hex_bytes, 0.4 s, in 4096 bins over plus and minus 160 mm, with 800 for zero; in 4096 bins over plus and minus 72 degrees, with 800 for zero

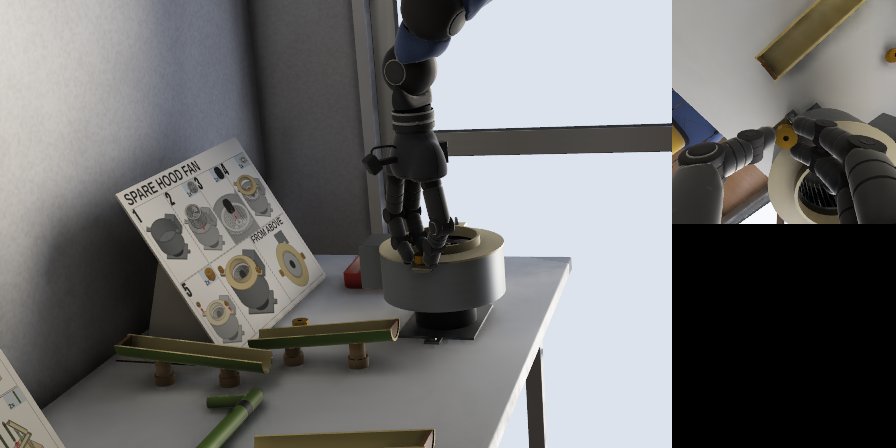R 85 460 1555, 0 100 0, -45 0 89, 16, tips 0 -20 177, 15 19 178, -15 18 178. Base. Camera 1412, -2 26 97, 100 9 0

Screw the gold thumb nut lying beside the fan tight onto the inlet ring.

8107F48078057FD96AFFF8008727CB8007A27DB8007AA7DD800800800
